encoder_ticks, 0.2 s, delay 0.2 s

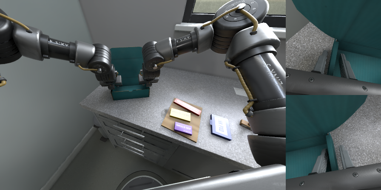R joints 118 10 -120 102 -62 -14 0, 633 -108 37, 59 -3 -81, -1 -100 3, 30. L joints 120 8 -123 101 -59 -12 0, 638 102 37, 59 3 -81, 0 -100 -4, 30. Torso joints 634. Base. Head -8 44. Camera 132 -12 424, 71 -10 -70, -14 -99 0
3391,2163,680,3209,1340,1888,2051,30,3408,2141,645,3195,1375,1906,2047,30,634,0,0,2048,1956,2550

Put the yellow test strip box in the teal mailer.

3390,2162,681,3206,1340,1889,2050,30,3410,2144,646,3200,1374,1904,2049,30,634,0,0,2048,1956,2549
